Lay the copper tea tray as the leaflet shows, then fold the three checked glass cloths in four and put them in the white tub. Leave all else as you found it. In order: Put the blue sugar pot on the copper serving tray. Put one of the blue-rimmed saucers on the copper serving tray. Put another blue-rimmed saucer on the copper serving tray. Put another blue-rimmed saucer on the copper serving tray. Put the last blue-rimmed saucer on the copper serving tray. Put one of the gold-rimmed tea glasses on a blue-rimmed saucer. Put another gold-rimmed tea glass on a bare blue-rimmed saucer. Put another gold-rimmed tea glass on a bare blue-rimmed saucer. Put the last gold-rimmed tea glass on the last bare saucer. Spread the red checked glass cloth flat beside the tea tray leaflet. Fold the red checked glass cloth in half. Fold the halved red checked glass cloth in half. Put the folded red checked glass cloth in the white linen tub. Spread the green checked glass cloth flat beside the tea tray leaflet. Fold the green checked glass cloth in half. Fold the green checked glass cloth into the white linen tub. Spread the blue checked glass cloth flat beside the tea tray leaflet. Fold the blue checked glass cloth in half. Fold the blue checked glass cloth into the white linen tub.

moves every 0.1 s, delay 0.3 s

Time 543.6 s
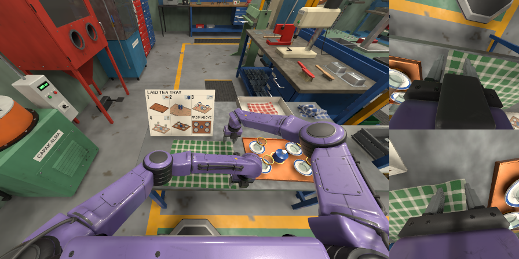C550 R553673367500600500600500499049e589578303 L552674303500600499400500501049e470604294 E500550

L500500500
Re501502500 L500499500e499501501
R499499500e502503499 Le499504503
Re504506498 Le498508504
R500499500e505507498 Le498511505
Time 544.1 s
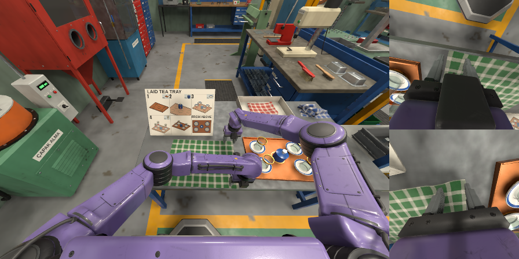C550 R553673367500600500600500499049e589578303 L552673303500600500400500501049e470605294 E500550

Re505509498 Le498511505
R500501500e504508498 L500500500e498511505
Re503507498 L500501499e499509503
hold
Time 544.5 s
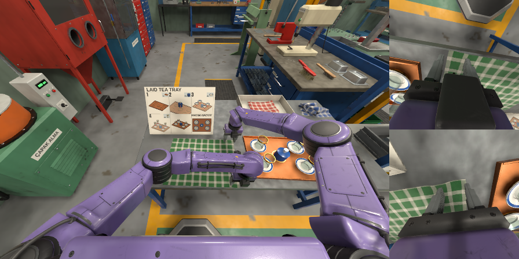C550 R553669368500600500600500499049e590575303 L552669303500600500400500501049e470602295 E500550

hold
L500500500
hold
hold
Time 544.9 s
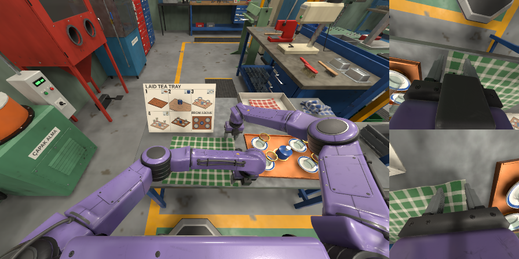C550 R553665368500600500600500499049e591573302 L552665303500600500400500501049e469601296 E500550

R502501499500501500500 L500501500500501500500
R505501499500502500500 L501502499500502500500
R508503499500503500500 L501503498501503500500
R510505499500503500500 L502505498501504499500
R509508499500503500500 L502508498
R507510500 L501510499
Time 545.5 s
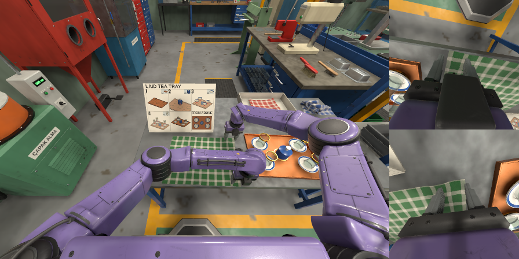C550 R554665367500600500600500498049e591573302 L552665303500600500400500502049e469601296 E500550

R504510500 L500510500500501500500
R501509500 L500508500
L500506500
R500503500
